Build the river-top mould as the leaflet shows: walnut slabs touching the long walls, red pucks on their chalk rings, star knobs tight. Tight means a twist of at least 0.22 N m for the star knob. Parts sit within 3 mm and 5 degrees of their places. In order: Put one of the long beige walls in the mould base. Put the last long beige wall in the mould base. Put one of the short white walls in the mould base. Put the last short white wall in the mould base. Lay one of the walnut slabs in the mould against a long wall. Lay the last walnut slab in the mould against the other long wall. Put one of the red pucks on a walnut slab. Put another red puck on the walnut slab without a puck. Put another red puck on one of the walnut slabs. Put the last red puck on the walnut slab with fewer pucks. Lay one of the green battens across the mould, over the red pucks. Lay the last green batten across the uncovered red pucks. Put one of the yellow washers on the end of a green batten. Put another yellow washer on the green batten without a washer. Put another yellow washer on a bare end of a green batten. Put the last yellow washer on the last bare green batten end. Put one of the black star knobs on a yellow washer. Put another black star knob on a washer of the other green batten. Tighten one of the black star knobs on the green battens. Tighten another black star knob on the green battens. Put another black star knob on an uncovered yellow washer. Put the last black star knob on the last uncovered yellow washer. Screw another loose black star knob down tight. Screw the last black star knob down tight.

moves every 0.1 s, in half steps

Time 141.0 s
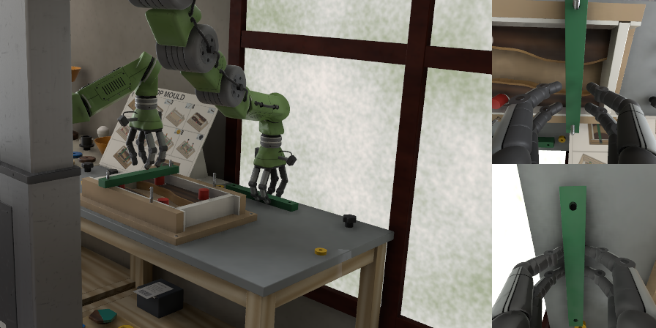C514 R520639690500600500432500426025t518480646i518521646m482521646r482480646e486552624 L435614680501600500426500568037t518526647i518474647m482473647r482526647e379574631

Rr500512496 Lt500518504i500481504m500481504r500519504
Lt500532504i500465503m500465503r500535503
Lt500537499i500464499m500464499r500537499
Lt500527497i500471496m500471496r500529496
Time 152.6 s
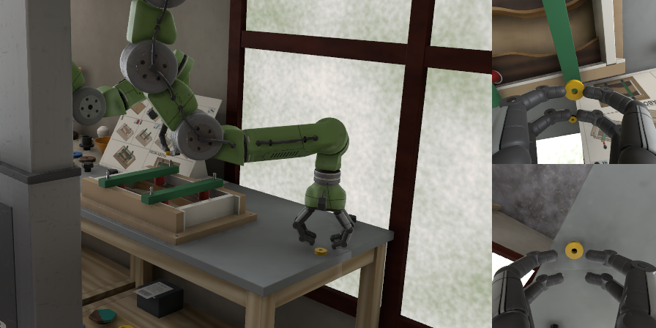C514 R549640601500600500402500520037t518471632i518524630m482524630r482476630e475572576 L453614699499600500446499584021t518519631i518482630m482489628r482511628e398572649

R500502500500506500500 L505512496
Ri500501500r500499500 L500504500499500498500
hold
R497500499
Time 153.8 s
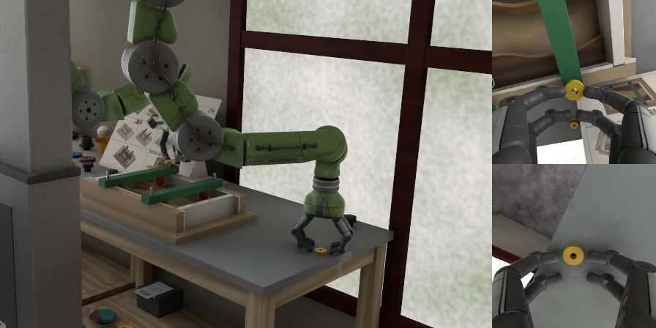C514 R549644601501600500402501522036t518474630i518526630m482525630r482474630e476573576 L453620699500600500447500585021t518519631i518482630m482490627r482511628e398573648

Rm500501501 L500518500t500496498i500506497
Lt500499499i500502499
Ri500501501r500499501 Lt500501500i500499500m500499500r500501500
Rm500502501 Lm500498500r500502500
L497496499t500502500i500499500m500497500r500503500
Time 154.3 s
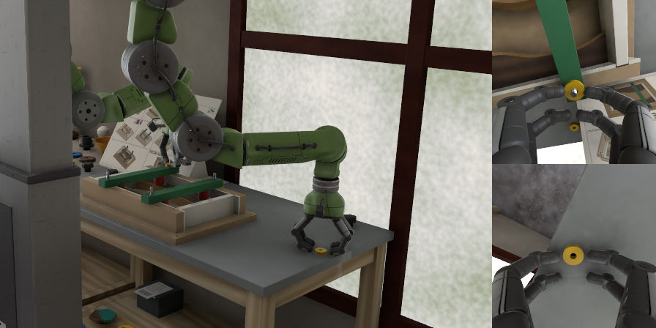C514 R549644601501600500402501522036t518474630i518526630m482525630r482474630e476573576 L453622699500600500447500585024t518520630i518480630m482489627r482511628e397574648

L496482500t500503500i500498500m500497500r500503500
L491464504t500506501i500494500m500492501r500508501
Ri500501502m500502502 L475458513500498500500t500506500i500492500m500489502r500511502
L453464522500496500500t500503500i500495500m500490503r500510502
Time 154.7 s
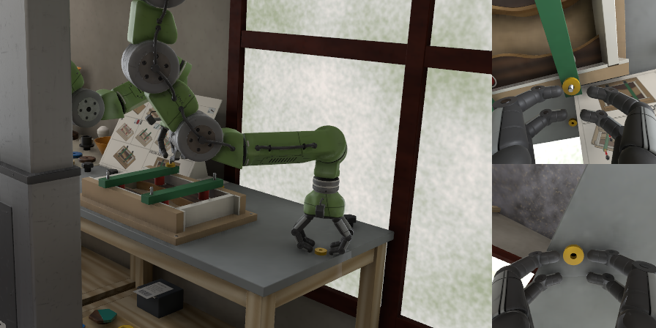C514 R549644601501600500402501522036t518474630i518526630m482526630r482475630e476573576 L451616700500600500447500585035t518526631i518475631m482481628r482519629e397573648

Rr500498501 L426486536500492500500i500499500m500493502
L403508547500490500500r500504501
L386522554498490501500r500502501
L379526558501490502500
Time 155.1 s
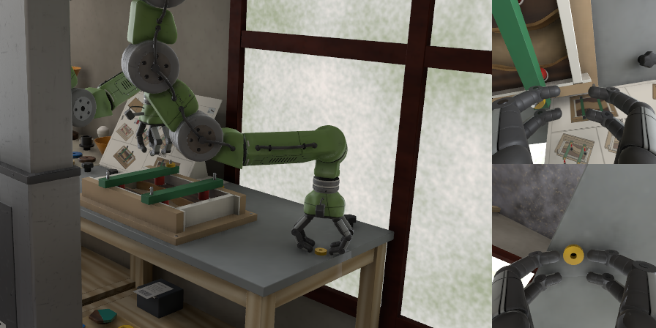C514 R549644601500600500402500522036t518474630i518526630m482525630r482474631e476573576 L433616709501600499442501581037t518526631i518474631m482475630r482525630e392573647

Rm500503502 L377526558501490502500
L376526561501488502500
L376526561501488502500
Ri500502502r500499501 L376528561501488502500
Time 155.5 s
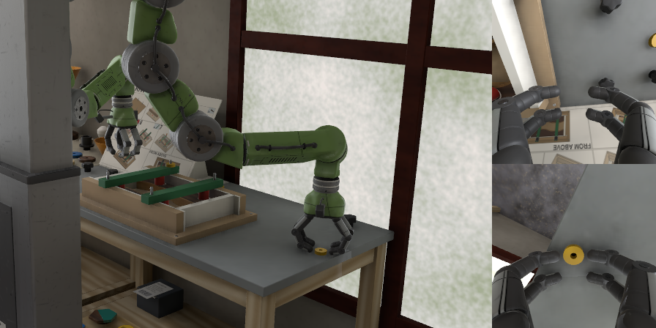C514 R549644601500600500402500522036t518474630i518526630m482526631r482474631e476573576 L408622721501600499435501576037t518526631i518474631m482475630r482526631e388573649

L376526561502490504500
L376524561502490504500
L380524559503490501500
L386528554503488501500
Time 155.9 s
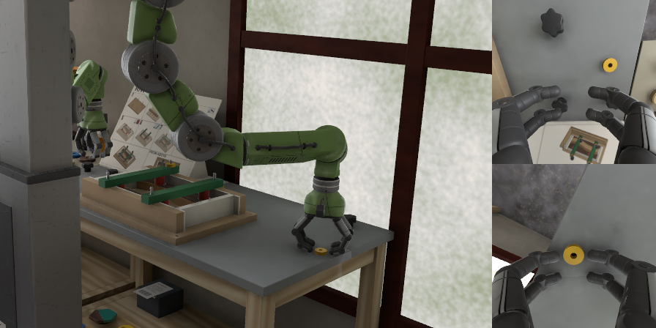C514 R549644601501600500402501522036t518474630i518526631m482526631r482474631e476573576 L383627733501600499430501571037t518526631i518474631m482475630r482526631e384573658

Rm500503501 L408540545
L435552532502494504500
L466552517
Rm500503501 L486542508
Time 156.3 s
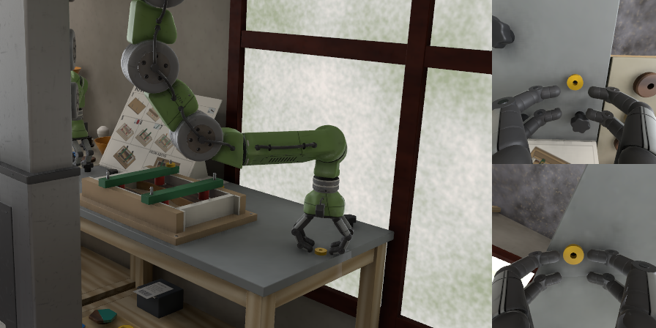C514 R549644601501600500402501522036t518474630i518526631m482526631r482474631e476573576 L368637741500600499427501568037t518526631i518474631m482475630r482526631e380572665

L498524501
hold
L501500497
Ri500502501r500500499
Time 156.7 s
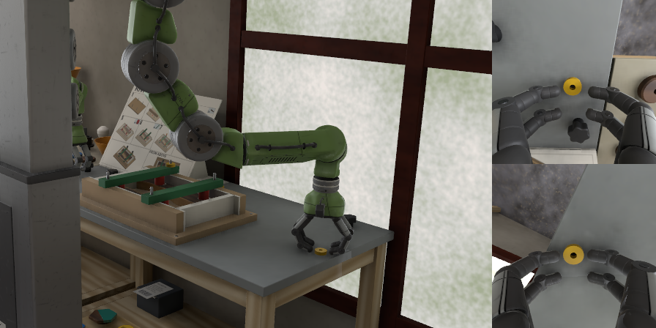C514 R549644601501600500402501522036t518474630i518526631m482527630r482474631e476573576 L368640741500600500427500568037t518526631i518474631m482475630r482526631e380572665

Rm500502501r500500499
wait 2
Rm500501501 L502498499
hold
Rm500501502
Ri500503502
hold
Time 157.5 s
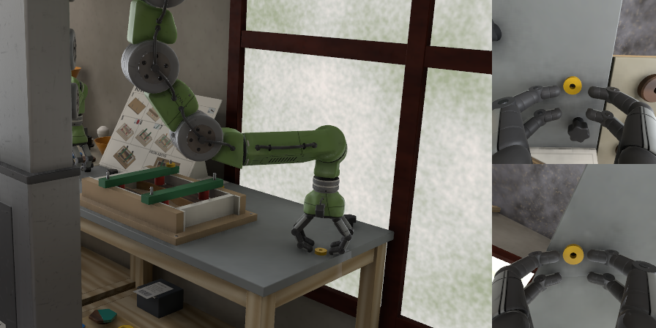C514 R549644601500600500402500522036t518474630i518526631m482527631r482474630e476573576 L368640741500600500427500568037t518526631i518474631m482475630r482526631e380572665

Rt500505500i500495500m500495500r500505500 L500504496
Rt500511500i500489500m500489500r500511500 L502512495501500497500
R499504498500498500500t500501499i500497499m500497499r500502499 L502518495
Rt500501499i500496498m500495498r500504498 L500518496
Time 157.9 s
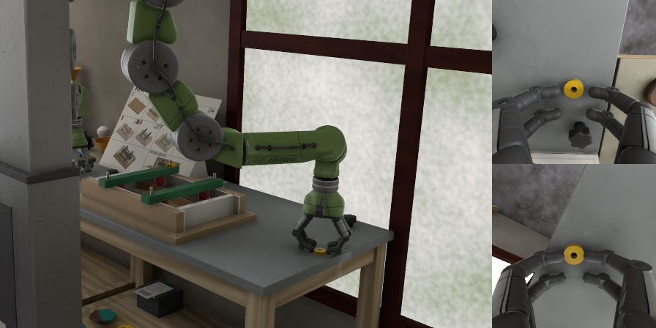C514 R548644601500600500402500521026t518479630i518521630m482520630r482480630e476573576 L368643741501600500427500568037t518526631i518474631m482475630r482526631e380573665

Rt500503498i500493497m500495497r500504497 L501514497t500494500i500506500m500505501r500494500
Rt500504499i500494498 L501508497t500489500i500511500m500510501r500489500
Rt500505499i500493499m500495499r500505499 Lt500498499i500503499m500502499r500497499
Ri500493498m500496499r500504499 L498504496t500498499i500504498m500505498r500496498
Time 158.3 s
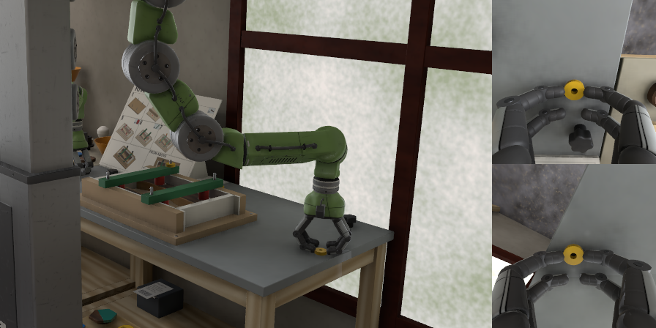C514 R549644601500600500402500521023t518480630i518519629m482514627r482485627e476573576 L369644741501600500427500568025t518520630i518480630m482480630r482519630e380573665

Rt500506499i500492498 Lt500497498i500506497m500505497r500495497
Rt500507498m500497500r500503500
Ri500491497 Lt500495499i500507498m500505498r500495498
L498498496t500495499i500508498m500504499r500496499
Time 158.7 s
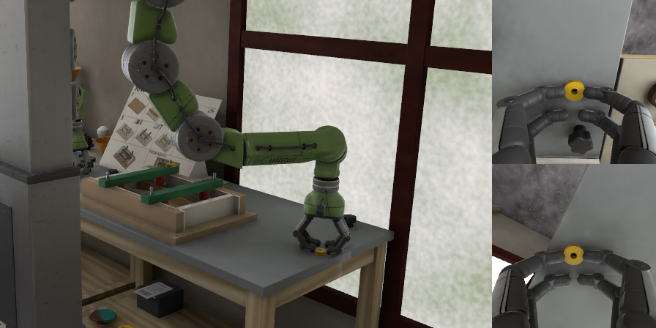C514 R549644601501600500402501521022t518481630i518519630m482511627r482488627e476573576 L369644741501600500427500568022t518519629i518481629m482486627r482513627e380573665

L500490496t500494499
L501476497m500503500r500497500
L503462497
L510450492500504500500
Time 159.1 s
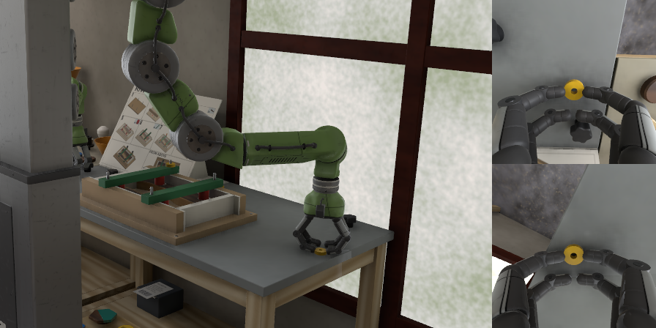C514 R549644601501600500402501521022t518481630i518519630m482511627r482489627e476573576 L369639740501600500427500568022t518518631i518481630m482489627r482510627e381573664

L523438484500508500500
L543438469500516500500
L568448454500526500500
L587462439500534500500
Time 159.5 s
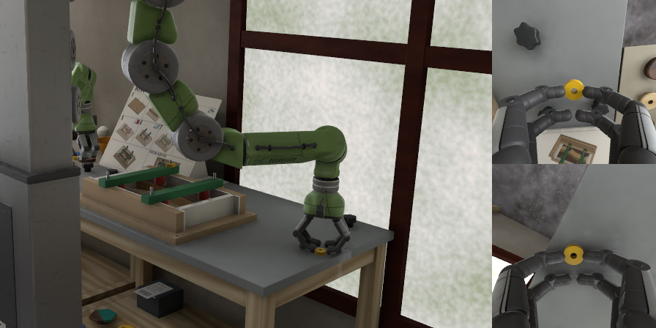C514 R549644601501600500402501521022t518481630i518519630m482511627r482489627e476573576 L379627733500600501437499578022t518518631i518481630m482490627r482510627e383573657

L603470431500540500500
L611476423498544501500
L614478421498544501500
L614478421499544498500
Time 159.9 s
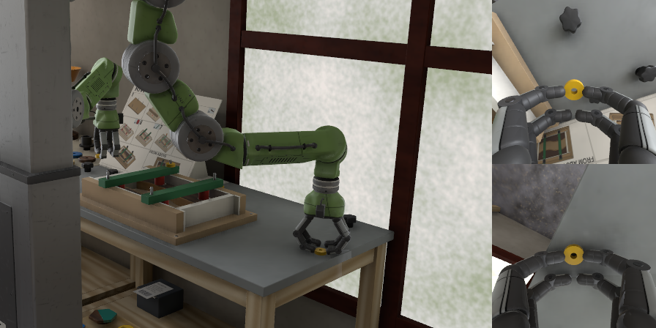C514 R549644601500600500402500521022t518481630i518519630m482511627r482489627e476573576 L402622718499600501462499593022t518518631i518481630m482490627r482510627e386574645

L614476421499544498500
L615476423499546498500
L615476423497546499500
L614476421497544497500
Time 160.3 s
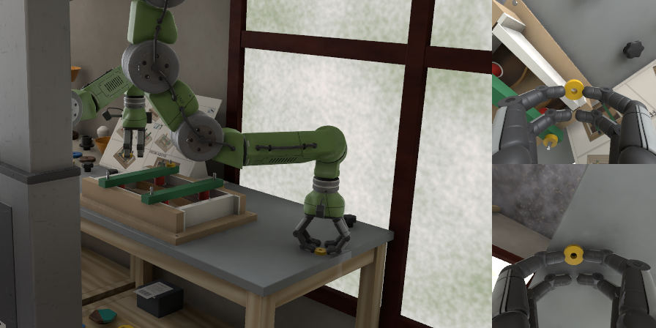C514 R549644601500600500402500521022t518481630i518519630m482511627r482489627e476573576 L425617703499600501493499600021t518518631i518481630m482490627r482510627e386573638

L613476422497544499500
L615476423499544498500
L615476423499544498500
L615476423498544496500
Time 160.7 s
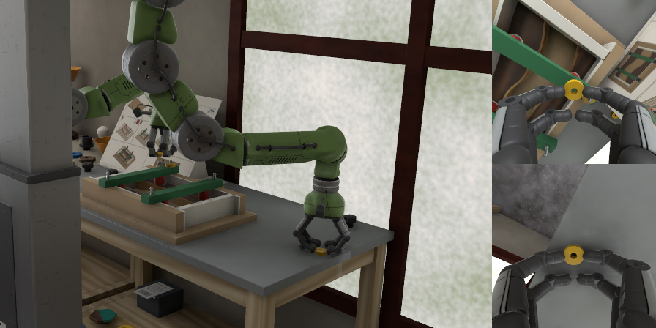C514 R549644601500600500402500521022t518481630i518519630m482511627r482489627e476573576 L448613687500600501524499597021t518518631i518481630m482490627r482510627e389571640

L614476421497546499500
L613476422497544499500
L612476425499544498500
L603478431499540498500
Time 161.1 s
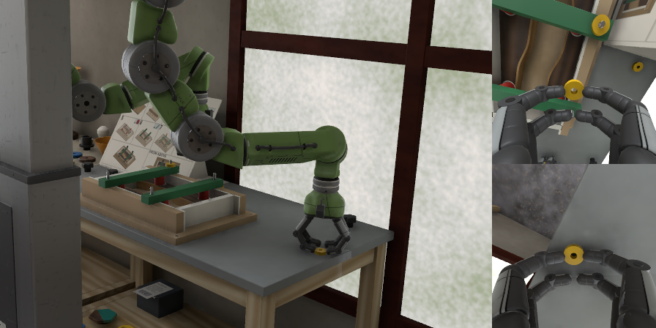C514 R549644601500600500402500521022t518481630i518519630m482511627r482489627e476573576 L471608672500600501552499585021t518518631i518481630m482490627r482510627e401568644

L591484438499536498500
L572500450499528498500
L552522463498520496500
L532536478499512498500
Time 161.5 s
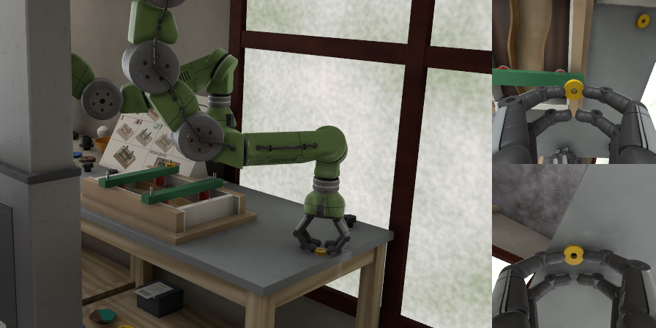C514 R549644601500600500402500521022t518481630i518519630m482511627r482489627e476573576 L485610663500600501566499575021t518518631i518481630m482490627r482510627e412566644

L514540487499508498500
L505530496
hold
hold
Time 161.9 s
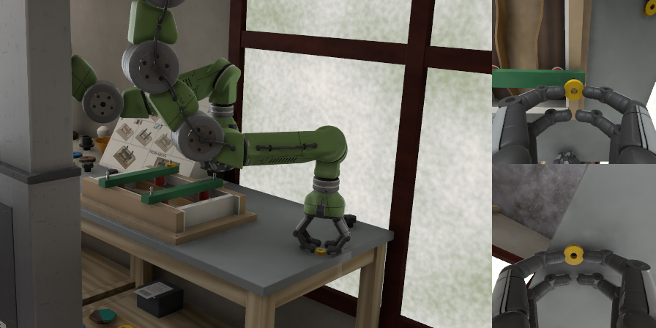C514 R549644601500600500402500521022t518481630i518519630m482511627r482489627e476573576 L486615662501600500568499573021t518518631i518481630m482490627r482510627e413568644

hold
hold
hold
L497500499
L496500500
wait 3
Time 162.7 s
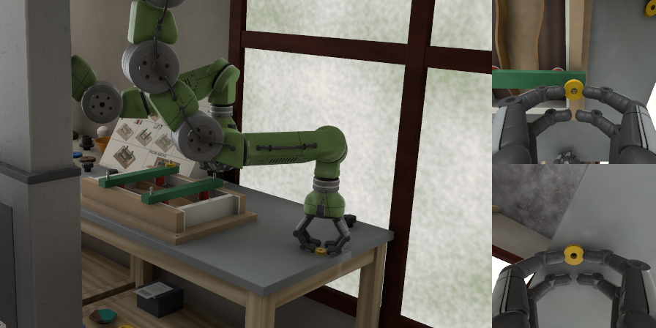C514 R549644601500600500402500521022t518481630i518519630m482511627r482489627e476573576 L486615662501600500568499573021t518518631i518481630m482490627r482510627e412568644

R499494498 L500504500498500501500
R497484499 L502508499
R497472499 L500512500
R493460503500498500500 L497516499
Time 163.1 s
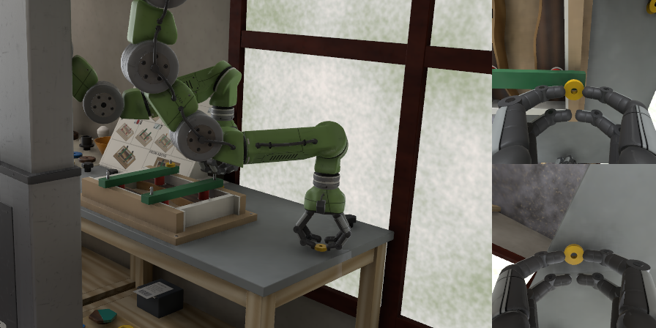C514 R549641601500600500402500521022t518481630i518519630m482511627r482489627e475572576 L486617662500600500568500573021t518518631i518481630m482490627r482510627e413569644

R480450509500492500500 L496518500
R465442519500486500500 L496520500
R440452532500476500500 L498520501
R421462544500468500500 L498518501500500500500t500495498i500507498
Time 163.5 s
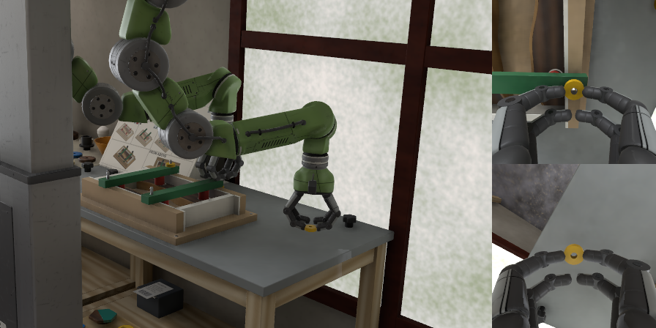C514 R540631606501600500400501509022t518481630i518519630m482511627r482489627e470571575 L486621662500600500568500573022t518518631i518481630m482490627r482510627e412570644

R400470551500460500500 L498510501t500498499i500502499
R388472554500454500500 L497502499500498500500t500501500i500499500m500499500r500501500
R381476552499452503500 Lt500502500m500498500r500502500
R378476549499452503500 L497498499t500502500i500499500m500497500r500503500
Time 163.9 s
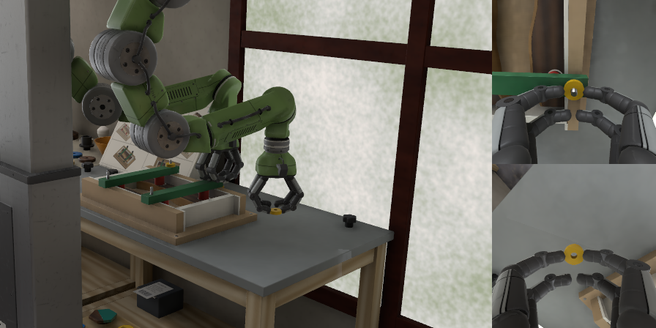C514 R518625616501600499403501477022t518481630i518519630m482511627r482489627e458571570 L486622662500600500567500574024t518520630i518479630m482489627r482511627e412570644

R375476544501454502500 L494482502t500503500i500498500m500497500r500503500
R373476538501454502500 L490466506500494500500t500502500
R371478533501454502500 L475462519502480499500t500504500i500495500m500492501r500508501
R368478527501456502500 L458470533502464499500i500497500m500491502r500509502
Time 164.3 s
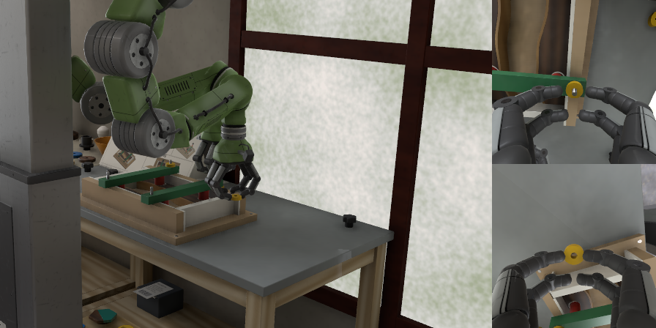C514 R492620624502600500415501447022t518481630i518519630m482511627r482489627e451569560 L483616665500600500560500580032t518523630i518476631m482483628r482517628e411569644

R368478521501458502500e505482455 L437482551500446500500t500502500i500499500m500492502r500508502e481504501
R366478517502458504500 L421492566498432501500m500495502r500505502
R367480513500460504500 L408500576500420500500
R369482509499462503500 L398502582500412500500
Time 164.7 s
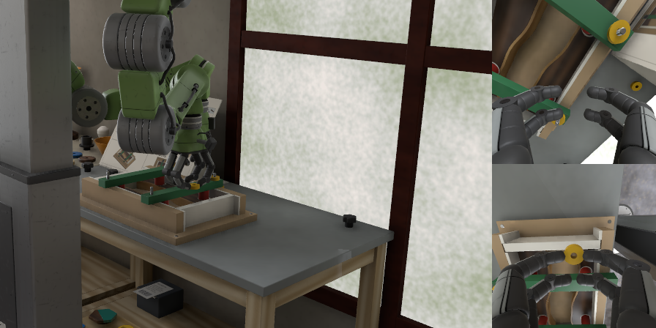C514 R465616627501600500433501425022t518481630i518519630m482511627r482489627e454566552 L467614678501600500515500599033t518525630i518476631m482477630r482523630e402571645

R380484505501466502500 L395500585501408502500r500501501
R396486505501470502500 L394502588501406502500
R416488503500476504500 L396502587501406502500
R436494503499480503500 L395500585501406502500
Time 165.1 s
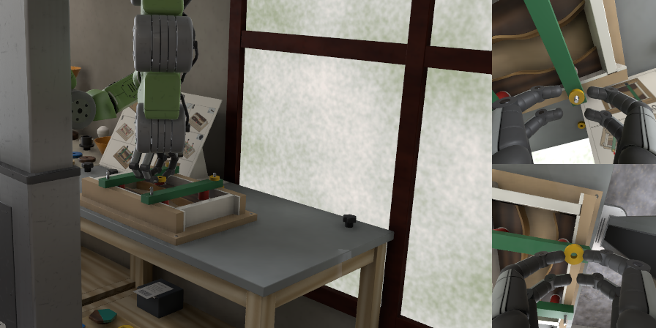C514 R446613628501600500449500414022t518481630i518519630m482511627r482489627e460566554 L445615696501600499451501587033t518525630i518476631m482477630r482524631e393573644

R457506501499488503500 L395500585501408502500
R477516501501494502500 L394500588501408502500
R489514500 L394500588501408502500
L396500587501408502500
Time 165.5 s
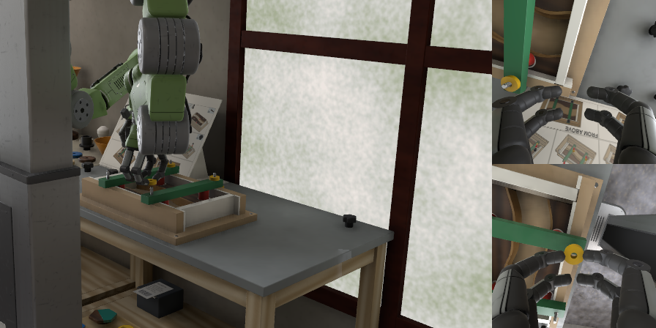C514 R441615628501600500453500412022t518481630i518519630m482511627r482489627e461567555 L424615714501600499408502539033t518525630i518476631m482477630r482524631e391574648

L400500583501410502500
L403500580502414504500
L417498570502426504500
L432498555501440502500
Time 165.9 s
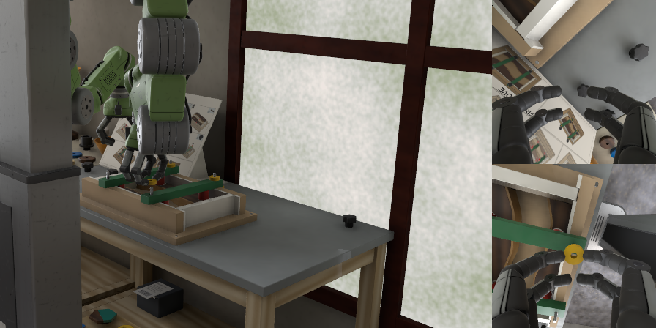C514 R441615628500600500453500412022t518481630i518519630m482511627r482489627e461567555 L406615730501600500401501483033t518525630i518476631m482477630r482524631e390574656

L450498541501456502500
L466498527501470502500
L482498514
hold
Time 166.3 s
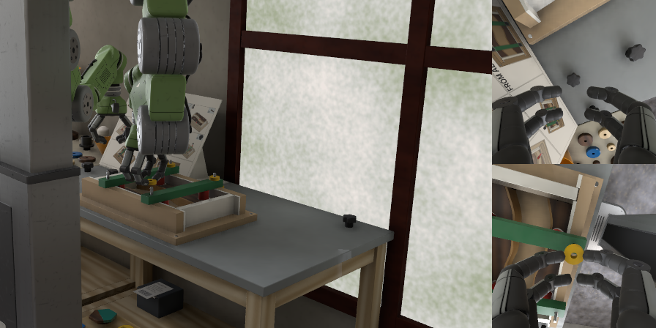C514 R441615628500600500453500412022t518481630i518519630m482511627r482489627e461567555 L399615735500600500406500466033t518525630i518476631m482477630r482524631e389573662

L499498498500500500500
hold
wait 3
L501498497
L502498495
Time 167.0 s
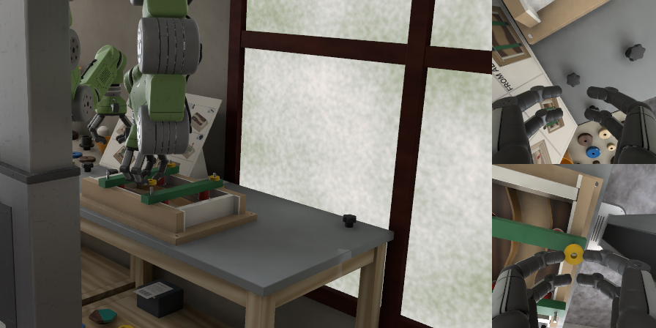C514 R441615628500600500453500412022t518481630i518519630m482511627r482489627e461567555 L400615735500600499406500466033t518525630i518476631m482477630r482524631e389573662

hold
hold
hold
R502502499500498500500
R504506500t500505498i499490495
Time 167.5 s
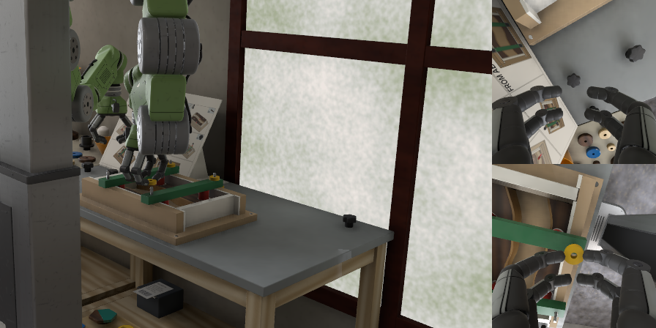C514 R442615628500600500454500411022t518481630i518519630m482511627r482489627e461567555 L400615734500600499406500466033t518525630i518476631m482477630r482524631e389573661

R502512499
R501516497
R499518498
R499518498
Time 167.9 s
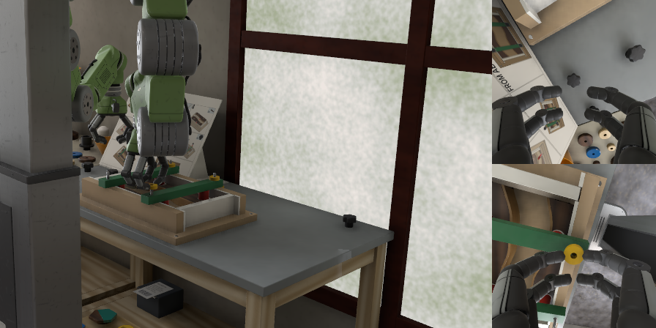C514 R442619629500600500454500411022t518481631i518519630m482511627r482489627e461568555 L400615734500600499406500466033t518525630i518476631m482477630r482524631e389573661

R499520498
R501518497t500504498i500492497
R501510497t500501499i500497499
Rt500499500i500501500m500501500r500499500
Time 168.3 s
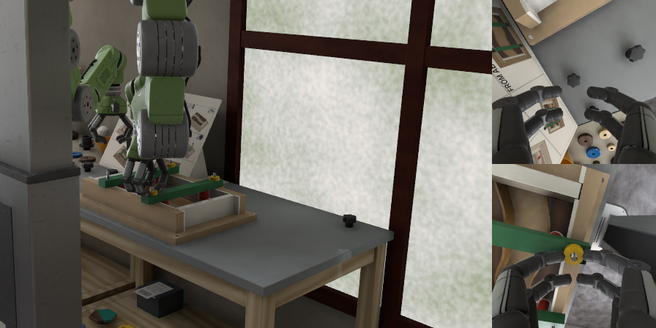C514 R442622629500600500454500411023t518481630i518519630m482511627r482489627e461569555 L400615734500600499406500466033t518525630i518476631m482477630r482524631e389573661

R499500498t500499500m500502500r500498500
R499498498t500498500i500502500m500503500r500497500
R499484498t500497500i500502500m500503500r500497500
R499468498t500494501i500506500m500508501r500493501
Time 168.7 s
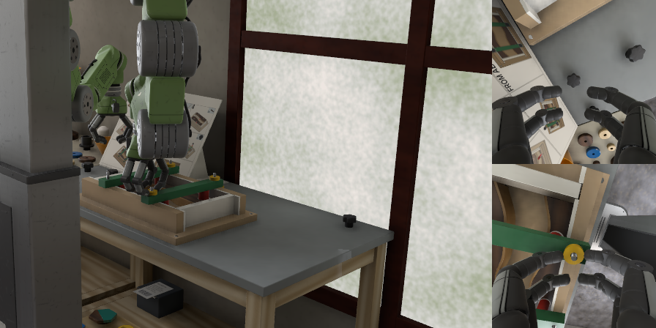C514 R442621629500600500454500411028t518478630i518522630m482513627r482486627e461568555 L400615734500600499406500466033t518525630i518476631m482477630r482524631e389573661

R499462498t500495500i500506500m500511502r500490502
R499468498i500503500r500491503
R499480498m500506502r500494502
hold
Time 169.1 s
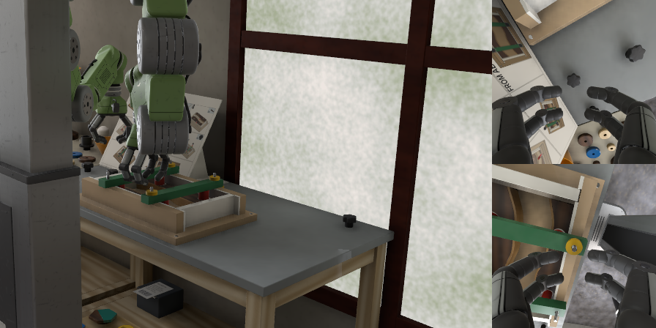C514 R442615629500600500454500411037t518473630i518527631m482524629r482476630e461567555 L400615734500600499406500466033t518525630i518476631m482477630r482524631e389573661

Rt500501500m500502501r500498501
hold
B500501500
B500507500
B501518500
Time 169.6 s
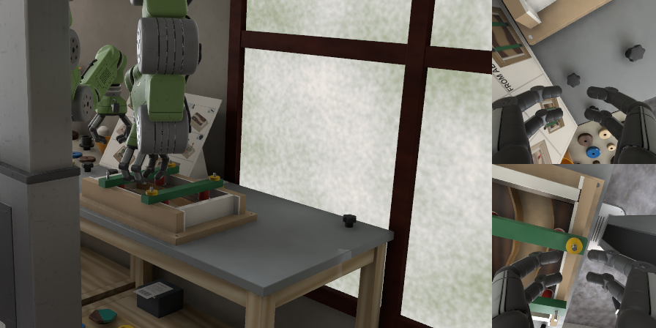C514 R442615629500600500454500411036t518474630i518526631m482525630r482474631e460567556 L399615735500600500406500466033t518525630i518476631m482477630r482524631e388573662

B501532500
B501543499
B500552499
B500556499
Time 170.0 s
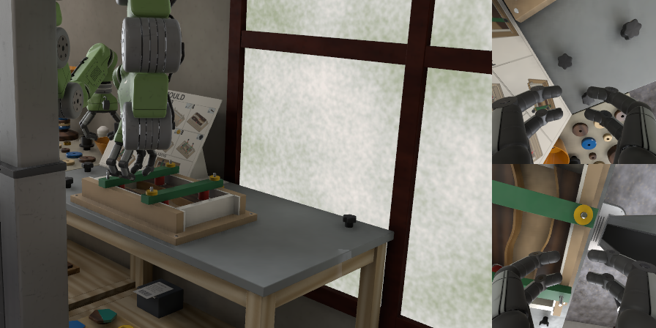C514 R430615640500600500454500411036t518474630i518526631m482525630r482474631e449567567 L388615746500600500406500466033t518525630i518476631m482477630r482524631e377573673

B500556500
B501552500
B501545500
B501534499
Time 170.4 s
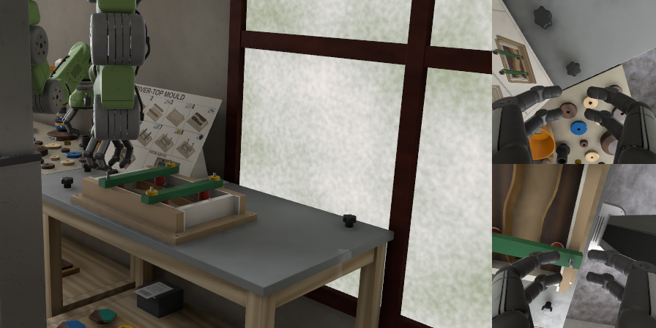C514 R414615656501600500454500411036t518474630i518526631m482525630r482474631e433567582 L372615761501600499406500466033t518525630i518476631m482477630r482524631e361573688

B500522499
hold
hold
hold
